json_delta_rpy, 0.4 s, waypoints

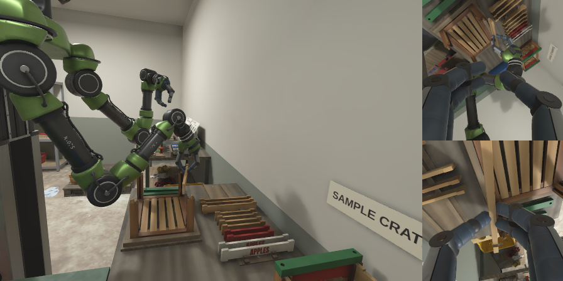R 524 5 194, -4 22 -97, -98 17 8, 3, tips 0 -10 144, 12 10 146, -12 10 146. L 446 245 476, 17 -61 -77, 74 -44 51, 18, tips 0 18 146, 12 -17 146, -12 -17 147. Base. Camera 393 -850 490, 26 95 -18, 97 -25 6

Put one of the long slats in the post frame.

{"right": {"position": {"x": -9.9, "y": 0.9, "z": -0.8}, "rotation": {"roll": 1.0, "pitch": 0.5, "yaw": 10.6}, "grip": 0.00, "thumb": {"thumb_x": 0.0, "thumb_y": 17.6, "thumb_z": -8.3}, "index": {"index_x": 0.0, "index_y": -17.0, "index_z": -8.0}, "middle": {"middle_x": 0.0, "middle_y": -16.9, "middle_z": -7.9}}, "left": {"position": {"x": 0.0, "y": 0.6, "z": 0.2}, "thumb": {"thumb_x": 0.0, "thumb_y": 0.1, "thumb_z": -0.4}, "index": {"index_x": 0.0, "index_y": 0.7, "index_z": 0.3}, "middle": {"middle_x": 0.0, "middle_y": 0.3, "middle_z": -0.4}}, "base": {"forward": 0.2, "left": -0.5, "turn_left": 0.0}}
